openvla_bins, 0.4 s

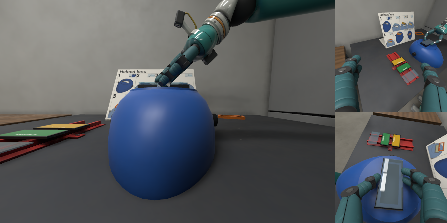R -9 -75 268, -72 69 7, -11 -22 97, 46, tips 0 -32 146, 12 30 147, -12 32 147. L -451 -191 141, 50 38 78, 84 3 -55, 126, tips 0 75 145, 12 -74 147, -12 -74 147. Base. Head -10 5. Camera 87, 0 -100 -9

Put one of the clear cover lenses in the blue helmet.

128 132 128 128 128 128 87 128 128 128 128 128 128 128 128 128 128 128 128 128 128 128 255 128 128 128 128 128 128 128 128 128 128 128 128 128 128
